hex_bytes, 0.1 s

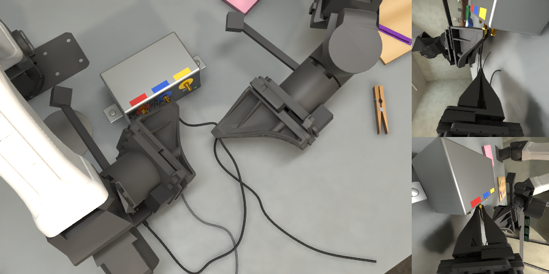R -62 602 224, 63 42 65, 36 -91 23, 8. L 6 601 196, -71 27 -65, 24 96 14, 0. Camera 647, -2 96 30, 100 2 0

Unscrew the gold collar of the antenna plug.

7E87F17F483D7FB81DFFF800800800800800800D02
